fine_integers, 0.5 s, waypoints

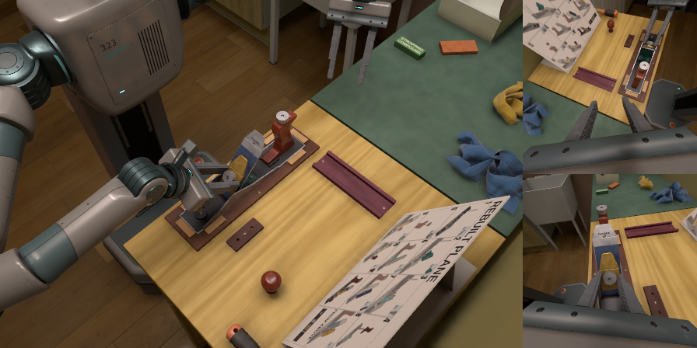R 421 -12 75, 1 71 -71, 96 -20 -19, 37. L 471 323 193, 25 -44 -86, -87 -50 0, 58. Base. Camera 906 -346 959, -41 37 -83, 70 72 -3
42127,-1232,7479,-19583,-14708,-6184,3702,47080,32320,19285,24251,-14056,6535,5816,0,0,0

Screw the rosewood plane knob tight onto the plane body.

42523,-3168,9894,-19609,-14705,-6153,3702,47069,32340,19280,24250,-14057,6537,5816,36,13,-1
